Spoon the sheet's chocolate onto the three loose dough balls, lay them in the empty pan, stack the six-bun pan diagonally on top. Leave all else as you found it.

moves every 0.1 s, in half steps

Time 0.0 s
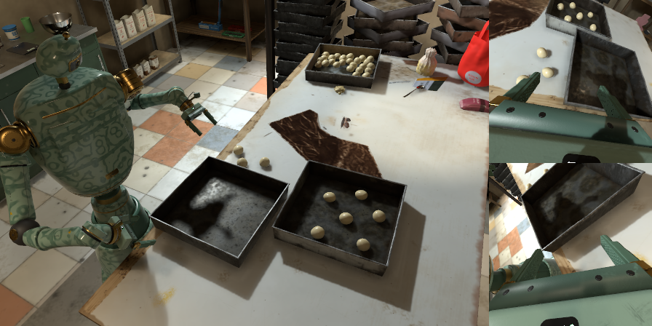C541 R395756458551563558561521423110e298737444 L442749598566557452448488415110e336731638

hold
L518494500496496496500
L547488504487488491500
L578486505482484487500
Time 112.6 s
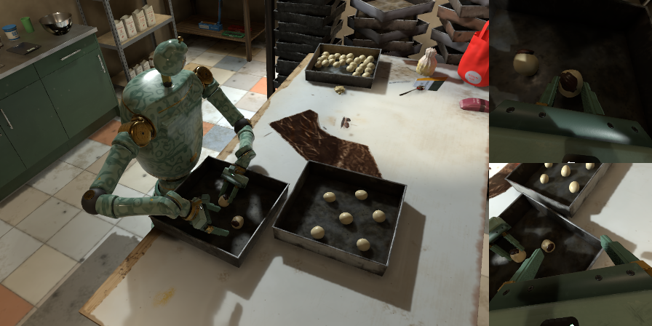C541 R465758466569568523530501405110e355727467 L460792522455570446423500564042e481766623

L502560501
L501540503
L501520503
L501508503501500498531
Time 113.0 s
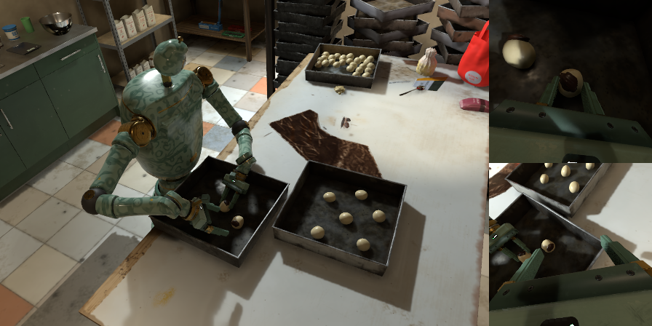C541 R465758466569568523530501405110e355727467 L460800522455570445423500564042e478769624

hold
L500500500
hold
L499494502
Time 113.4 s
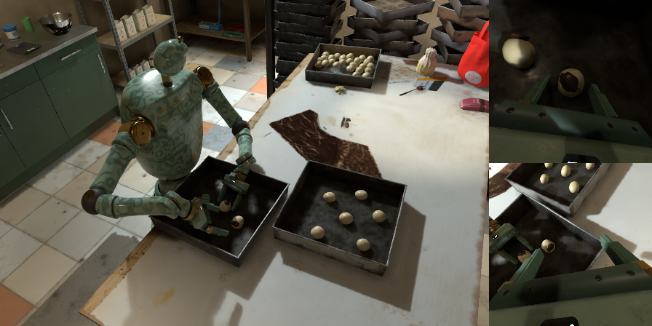C541 R465758466569568523530501405110e355727467 L460800522455571446423500564073e478769624

L505474507
L512452515
L519436521497500501500
L518430527496502503500
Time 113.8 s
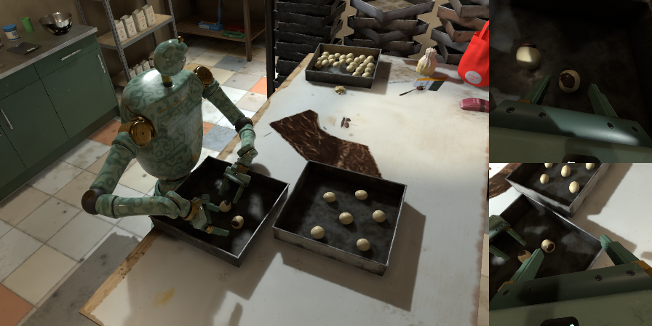C541 R465758466569568523530501405110e355727467 L463789525455570445423501564073e482767626

L521430544488510505500e528488539
L524432564480516508500e521498560
L527444585479518510500e518502581
L528458599482516509503
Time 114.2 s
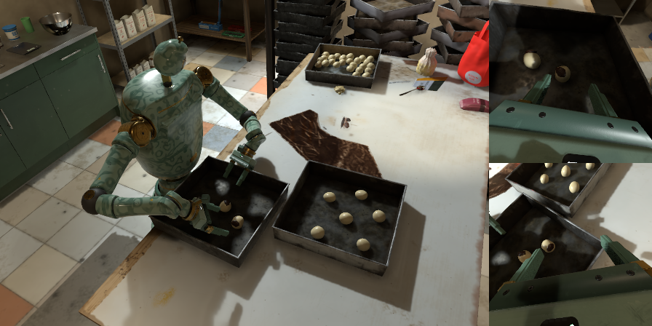C541 R465758466569568523530501405110e355727467 L468776540446561442430505571073e488765638

L530472609487514507500
L530482614491512504505
L528492617497508501500e502484604
L528502619504506497506e497478604
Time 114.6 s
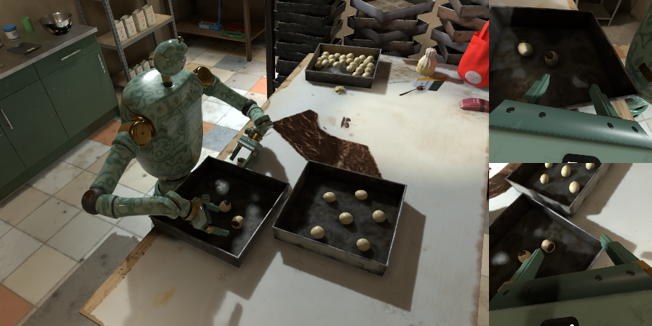C541 R465758467569568523530501405110e355727467 L475773564441557443434507575079e489763660

L528512619509504496500e494470600
L527520616512504495500e489464597
L523530615514502494500e482462594
L520540608517500493500e478462585
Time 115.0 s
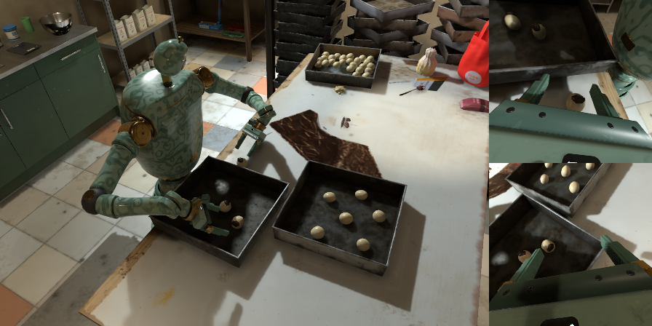C541 R465758467569568523530501405110e355727467 L480778589444565449435504576079e487756682

L511550584517500493500
L503552557514500494500
L499536529
hold
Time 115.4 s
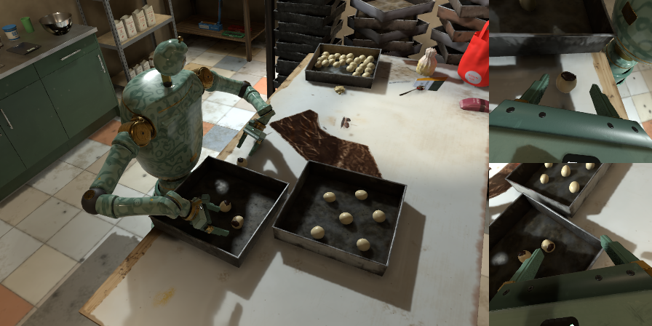C541 R465758467569568523530501405110e355727467 L481786599446570454435500576079e483752691

L499502502
hold
L498504499
L496522494
L495542488
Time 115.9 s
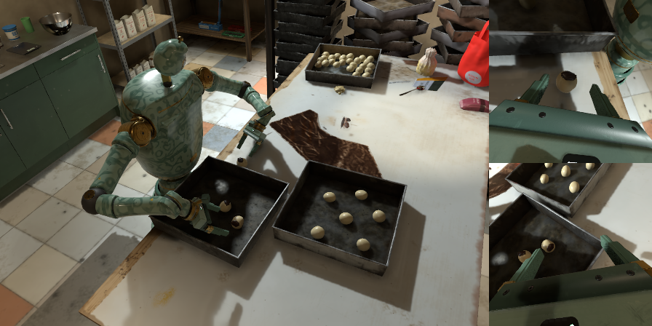C541 R465758467569568523530501405110e355727467 L481789598446570454435500576079e482753691

L494550486
L494546486501500498500
L492538489
L490530493e485522490
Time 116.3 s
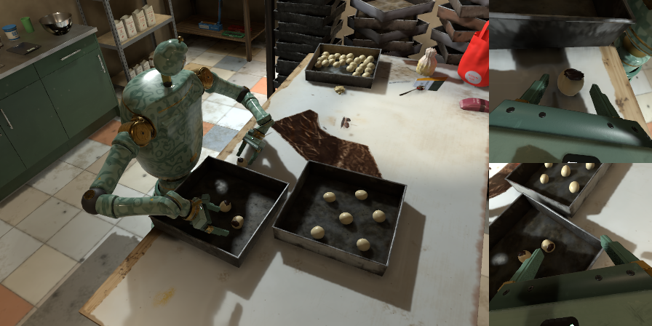C541 R465758467569568523530501405110e355727467 L479798595446571454435500576079e480758687

L493518496
hold
hold
L500498500500498500464
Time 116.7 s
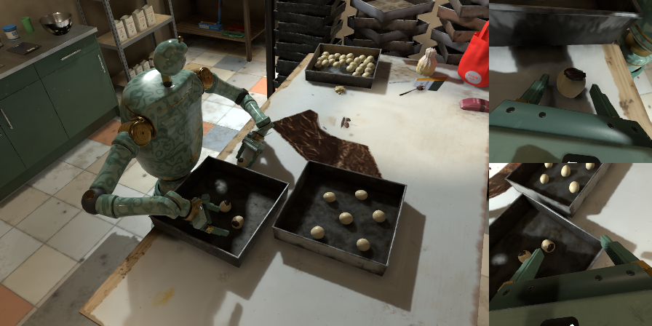C541 R465758467569568523530501405110e355727467 L479801595446571454435500576079e479760687

hold
L500498500500500500500
L500498500500500500497
L498496499
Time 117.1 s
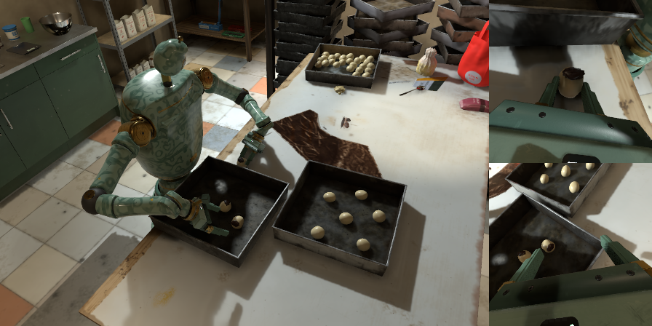C541 R465758467569568523530501405110e355727467 L479801595446571454435500576042e479760687

L498478499
L500456500
L502442501
L500442500
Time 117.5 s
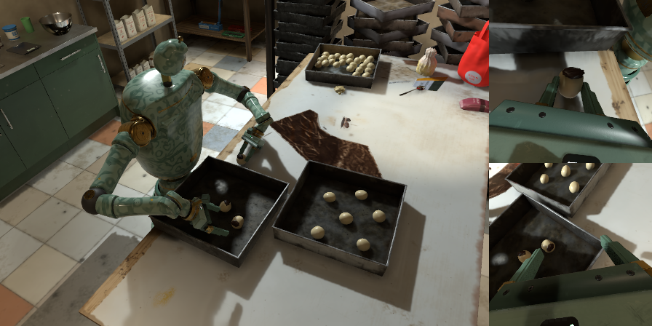C541 R465758467569568523530501405110e355727467 L479793595447571454435500576042e481757688

L498462499
L499486502
L499498502
hold
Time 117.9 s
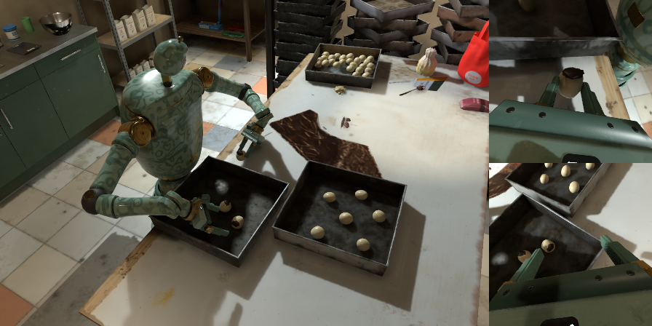C541 R465758467569568523530501405110e355727467 L479788595447571454435500576042e483755688

L500494496
L505466480496500498500
L512436459492500498500e528498467
L519428427490498497500e539504437
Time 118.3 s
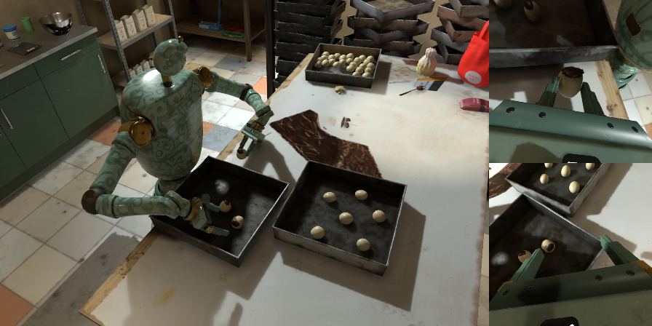C541 R465758467569568523530501405110e355727467 L480781591447570452435503576042e486754685

L523436400492496498500e544508408
L523452384495494497500e541508391
L522466377495494497500e532508382
L517482372496492498500e523506379
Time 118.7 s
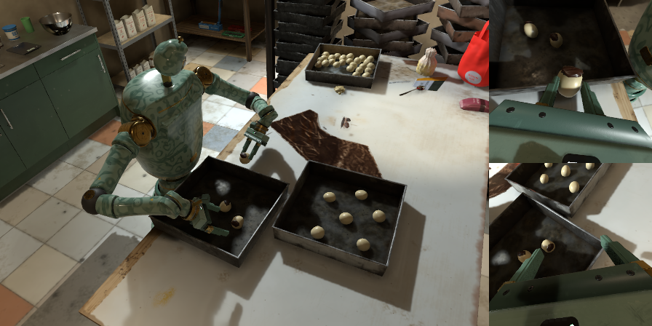C541 R465758467569568523530501405110e355727467 L485771567450569447432507573041e495756663

L513498372500492500500e511504380
L508512372502490501500e498502380
L504522372504490502500e487502384
L499536377504488502500
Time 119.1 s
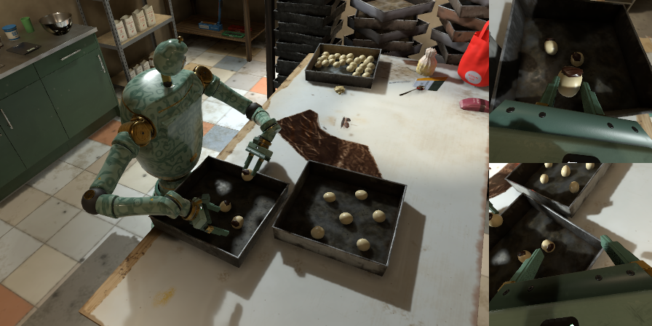C541 R465758467569568522530501405110e355727467 L487772540452569446428505570041e495756636

L497550386505488503500
L496568411506488501500
L496580442506490501500
L498586472
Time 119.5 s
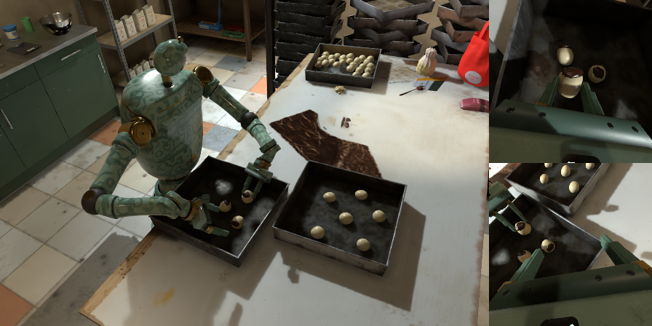C541 R465758466569568523530501405110e355727467 L486785520454571446424500565041e489756618

L501580494
L501566503
L499542502
L499522502
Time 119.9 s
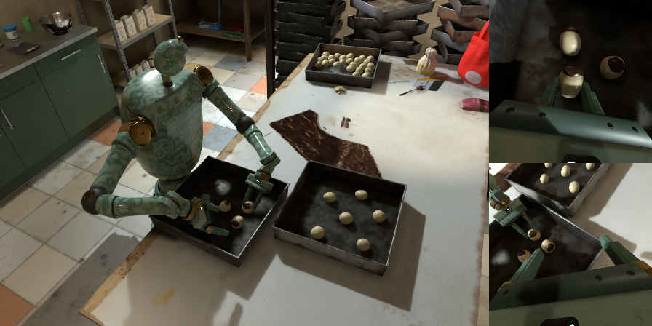C541 R465758467569568523530501405110e355727467 L487799519455571445423500564041e485760616

L499508502500498500531
hold
hold
hold
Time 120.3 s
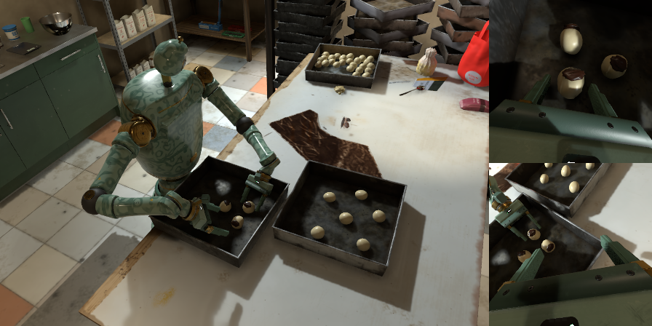C541 R465758466569568523530501405110e355727467 L486800519455570445423500563072e484760617

L501496503
L507474508
L514450516501502498500
L517436520498504495500
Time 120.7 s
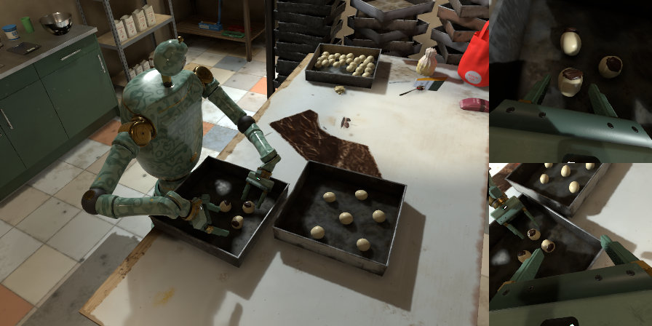C541 R465758466569568523530501405110e355727467 L488795521455571445423500564072e487759618

L519436521495510488500
L524446519488526471500
L532456516480542454500
L538466514479552445500
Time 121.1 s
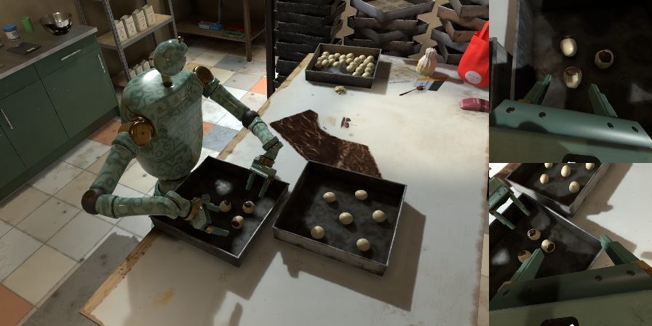C541 R465758466569568523530501405110e355727467 L493783525461575447437521575072e492754622

L543470513479556440497
L546470512481558439500
L546474514485558441500
L548476515487560442497e510482498
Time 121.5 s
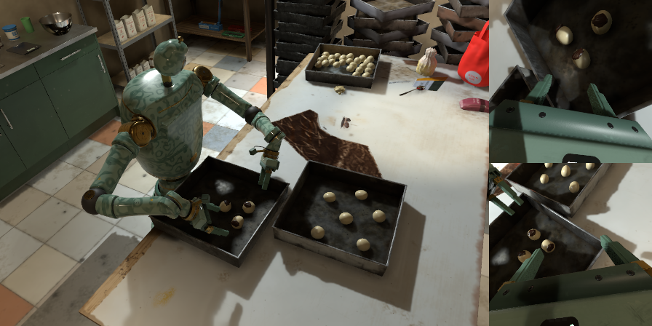C541 R465758466569568523530501405110e355727467 L503777527474583450489549586069e496749622

R500496500504502497500 L550478516489562441494
R505482503518508487500 L551478514491564442500
R512468504535514475500 L552480517493564443500
R521462506552516468500 L553482520495564444500
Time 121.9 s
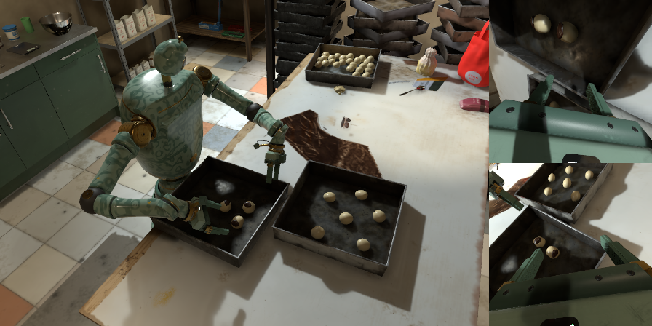C541 R466755467576558527526511404110e353727468 L514772531488588453550546574063e498745622

R529460505561518463500e498570521 L553484520499564444495
R536464505566516462500e514596530 L555486521501564445500
R538468504568512463500e531604536 L555488523503564445500
R549470505568508467500e551602537 L556490526506566447500
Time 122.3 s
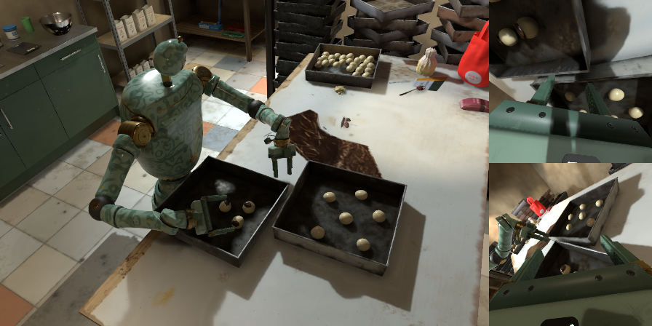C541 R473747467591520537523549416110e356744473 L526769535503590456591516539058e500742624

R559472503566506471490 L555492528509566446495
R573478501564504476500 L557494529511564447500
R589486502555504485480 L557494529513564448500
R604498503536508500500 L556496530516564450500
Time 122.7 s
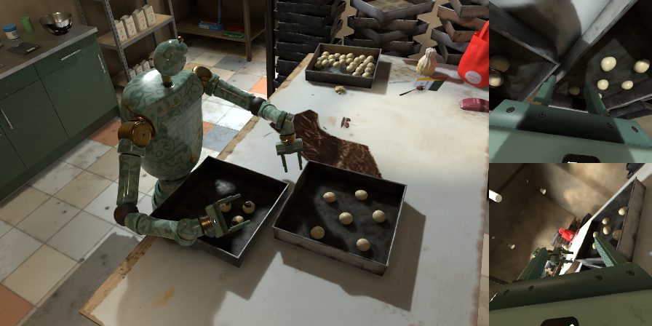C541 R488743467592487536532577445088e373760480 L538768541518589459597477491053e502741628

R613510503516512513490 L556498530519562449496
R607520500496516525500 L560498532521562450500
R597528499482518536490 L559500534522562451500
R583534495470520543500 L559502534525562450500
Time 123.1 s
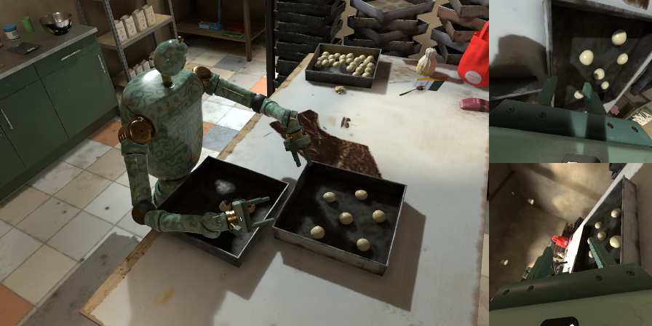C541 R512747468596502527514582445068e390755477 L551768548532587461568451446049e504739633

R571538493462522544491 L557504533527560451500
R560542492458520544500e556422477 L559506534530558453500
R552546490454518546490e566436493 L561510535532558454500
R543550490452518547500 L562512533532556454500
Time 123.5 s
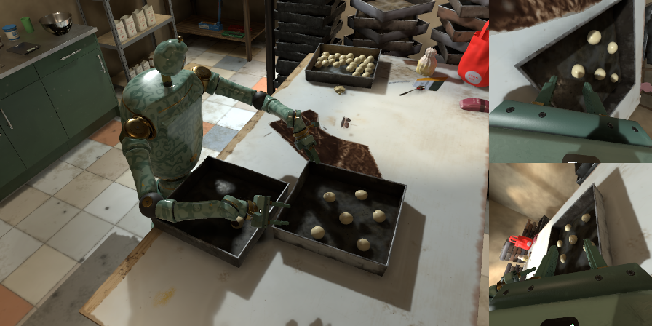C541 R526756468592537508482562424049e403739472 L564770555545582463519451415049e505738638

R536554491451518549500 L560514532535556453500
R525560490452514547500 L560516528537554454500
R515566492453512546500 L559522521538550456500
R508566493460510540500 L553526511535544462500
